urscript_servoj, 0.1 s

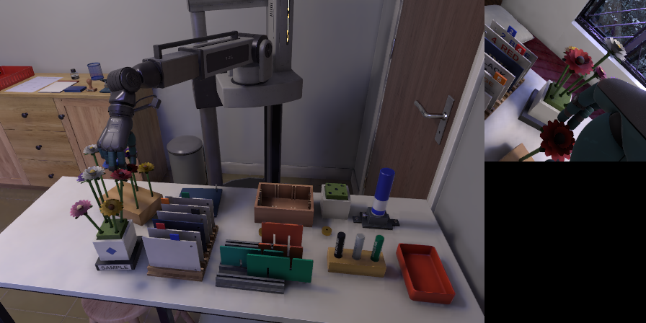R joints 45 94 141 16 -61 -28, 592 -468 187, 0 0 -100, 93 -36 0, 47, tips 15 16 122, 24 78 123, 7 78 123, -8 31 79, -18 33 70. Torso joints 640. Base. Camera 1370 -302 653, -83 16 -53, 21 98 -4
servoj([0.7928, 1.6470, 0.141, 0.2859, -1.0617, -0.4932])
rq_move(126)
set_thumb([0.015, 0.016, 0.122])
set_index([0.024, 0.078, 0.123])
set_middle([0.007, 0.078, 0.123])
set_ring([-0.008, 0.031, 0.079])
set_little([-0.018, 0.033, 0.070])
set_torso([0.640])
set_base([0.000, 0.000, 0.0000])

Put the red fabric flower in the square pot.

servoj([0.7909, 1.6472, 0.140, 0.2848, -1.0615, -0.4911])
rq_move(143)
set_thumb([0.015, 0.018, 0.122])
set_index([0.024, 0.073, 0.123])
set_middle([0.007, 0.073, 0.123])
set_ring([-0.008, 0.031, 0.078])
set_little([-0.018, 0.032, 0.071])
